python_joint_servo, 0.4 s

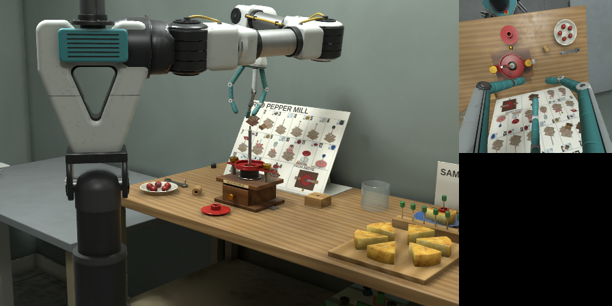R joints 96 75 -87 101 98 -92 30, 531 -466 270, 6 13 -99, 100 -7 6, 51, tips 0 -32 200, 28 16 200, -28 16 200. Torso joints 509. Base. Camera -1366 -18 566, 96 -20 -21, -20 -98 1
arm.servo_j([1.679, 1.309, -1.521, 1.763, 1.712, -1.599, 0.532])
arm.gripper.move(0.051)
arm.move_thumb(0.000, -0.032, 0.200)
arm.move_index(0.028, 0.016, 0.200)
arm.move_middle(-0.028, 0.016, 0.200)
torso.move(0.509)
base.move(0.000, 0.000, 0.000)

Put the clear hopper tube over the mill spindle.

arm.servo_j([1.601, 1.385, -1.525, 1.602, 1.658, -1.572, 0.263])
arm.gripper.move(0.103)
arm.move_thumb(0.000, -0.060, 0.200)
arm.move_index(0.053, 0.031, 0.200)
arm.move_middle(-0.053, 0.030, 0.200)
